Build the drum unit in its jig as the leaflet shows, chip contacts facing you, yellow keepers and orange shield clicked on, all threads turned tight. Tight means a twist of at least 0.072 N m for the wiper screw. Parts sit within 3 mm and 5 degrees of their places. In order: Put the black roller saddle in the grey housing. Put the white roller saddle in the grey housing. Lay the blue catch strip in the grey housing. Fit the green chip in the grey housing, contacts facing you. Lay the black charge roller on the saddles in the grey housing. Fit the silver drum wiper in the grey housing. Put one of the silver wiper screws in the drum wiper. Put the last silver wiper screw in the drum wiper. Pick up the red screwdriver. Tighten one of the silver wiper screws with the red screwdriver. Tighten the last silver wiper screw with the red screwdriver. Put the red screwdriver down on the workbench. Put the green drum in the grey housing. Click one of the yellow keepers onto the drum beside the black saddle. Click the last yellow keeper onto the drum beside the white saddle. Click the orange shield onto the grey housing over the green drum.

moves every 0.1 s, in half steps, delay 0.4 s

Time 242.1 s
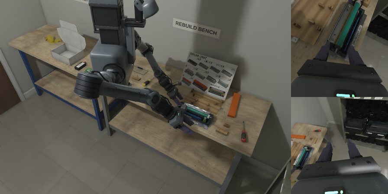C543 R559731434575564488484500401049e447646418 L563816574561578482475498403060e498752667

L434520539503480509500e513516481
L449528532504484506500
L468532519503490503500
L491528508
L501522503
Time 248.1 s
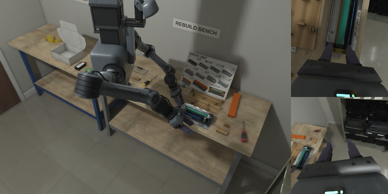C543 R559731434575564488484500401049e447646418 L568820572543586471445500417043e503755662

L500522500
L500526500
L500530500
L501500498500500500500
hold
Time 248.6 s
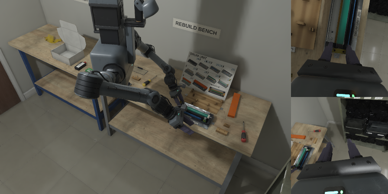C543 R559731434576564488484500401049e447646418 L568820572543586471445500417043e503755662

L501500498
hold
hold
hold
L500500500500500500517
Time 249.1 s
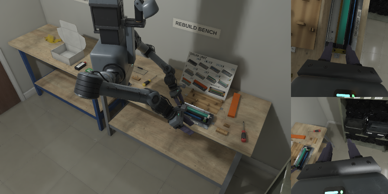C543 R559731434575564488484500401049e447646418 L568820572543586471445500417043e503755662

hold
hold
hold
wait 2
L499484502
L501450503
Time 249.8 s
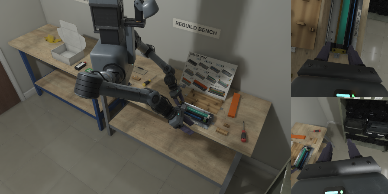C543 R559731434575564488484500401049e447646418 L568820572543586472445500417060e503755662

L501440523499500497500
L496468562496498494500
L489500591494498492500
L490512600493498489500
L492518599494498487500
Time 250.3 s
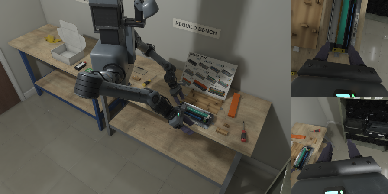C543 R559731434576564488484500401049e447646418 L569812574544585471445500417060e504751665

L492520599494498487500
L492520601493498489500
L492520601493498489500
L493520597493498489500
L492522594493498489500
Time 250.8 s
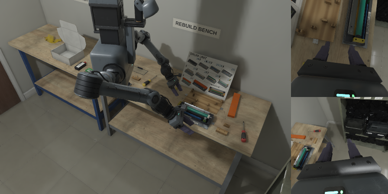C543 R559731434576564488484500401049e447646418 L566815601552579467446500416060e492729684

L493526584495498490500
L494530563496498492500
L496534539497498495500
L497532516
L501522503
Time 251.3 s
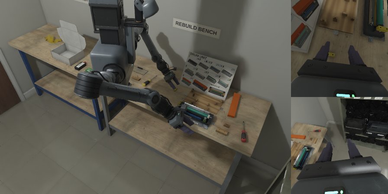C543 R559731434576564488484500401049e447646418 L565821627560571463448500415060e489714689

L503510499
hold
hold
hold
hold
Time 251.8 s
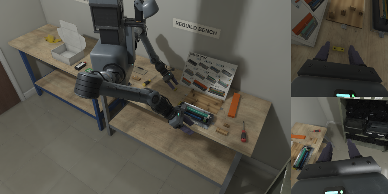C543 R559731434575564488484500401049e447646418 L564827632562569463448500414060e487718688

L508514496
L515528492500502500500
L511530493
L505524497
L500516500
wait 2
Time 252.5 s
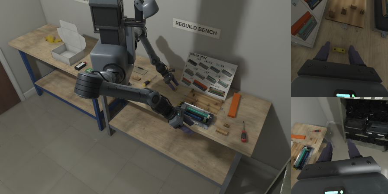C543 R559731434575564487484500401049e447646418 L566831631562569462448500415060e486724687

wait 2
L500500500500500500460
L500500500500500500460
L500500500500500500460
hold
L500500500500500500460
L500500500500500500490
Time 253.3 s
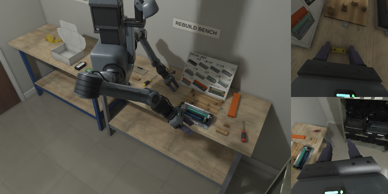C543 R559731434575564488484500401049e447646418 L567834631562569462448500415060e486726686

L500494500500500500490
L500466500500500500490
L503436499
L510418489
L518414470
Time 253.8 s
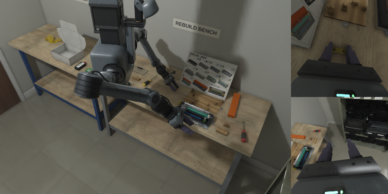C543 R559731434575564488484500401049e447646418 L567834631562569462448500415043e486726686

L534440442
L550474420
L554494406500502500500
L557498405500502500500
L558498408
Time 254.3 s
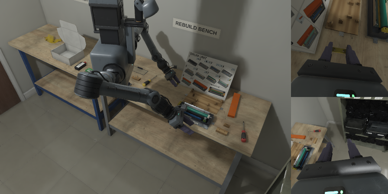C543 R559731434576564488484500401049e447646418 L570815626562569463448501415043e491712689

L556498407
L556500407500502500500
L556500407
L554500406
L556500407
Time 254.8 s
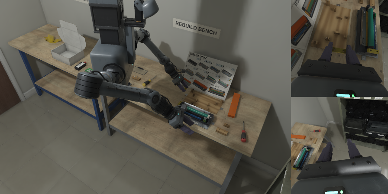C543 R559731434575564487484500401049e447646418 L585813600561569462447500415043e495739678

L556500409
L556500409500502500500
L556500409
L556498409
L554500408e549516409
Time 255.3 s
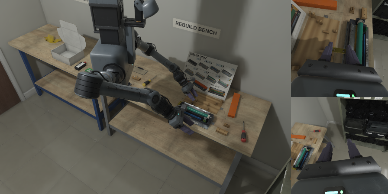C543 R559731434575564487484500401049e447646418 L600813574561569461446500416043e509756657

L552500414e545510410
L544502426500502500500
L536506442
L523512463
L510516482
